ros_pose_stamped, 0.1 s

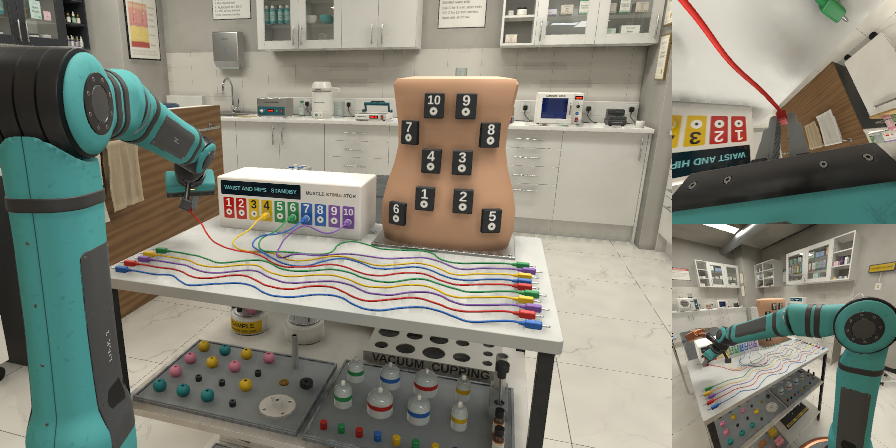R 766 -18 102, 68 19 -71, -26 96 1, 12. Camera -531 -265 411, 96 -10 -27, -10 -100 0
pose: {position: {x: 0.7656, y: -0.0175, z: 0.1016}, orientation: {x: -0.120, y: 0.917, z: 0.056, w: 0.376}}
gripper: {position: 0.0117}

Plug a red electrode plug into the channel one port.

pose: {position: {x: 0.7749, y: -0.0291, z: 0.1032}, orientation: {x: -0.030, y: 0.923, z: 0.014, w: 0.383}}
gripper: {position: 0.0000}
